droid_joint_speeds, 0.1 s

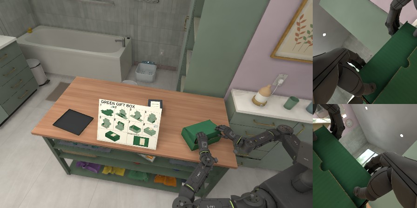R joints 75 39 -93 129 -15 -68 84, 522 -8 119, 73 22 -64, 56 34 76, 37, tips 14 17 104, 17 68 105, 4 66 105, -10 63 102, -23 65 92. L joints 52 66 -68 133 -14 -40 78, 525 138 119, 73 -25 -64, -54 36 -76, 37, tips 13 -18 104, 17 -68 105, 4 -66 105, -11 -63 103, -23 -64 92. Torso joints 610. Base. Camera 71 751 1074, 63 -35 -70, -41 -91 8

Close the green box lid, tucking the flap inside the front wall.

[0.05, -0.13, 0.15, 0.05, 0.69, -0.37, -0.06, 0.48, -0.004, -0.029, 0.000, -0.001, 0.033, 0.000, 0.000, 0.023, 0.000, 0.000, 0.023, 0.000, 0.000, 0.019, 0.000, 0.32, -0.04, -0.16, 0.13, 0.83, -0.48, -0.22, 0.49, -0.004, 0.050, -0.002, 0.000, -0.037, 0.000, 0.000, -0.031, 0.000, 0.000, -0.043, 0.000, 0.000, -0.029, 0.000, -0.001, 0.000, 0.000, 0.00]
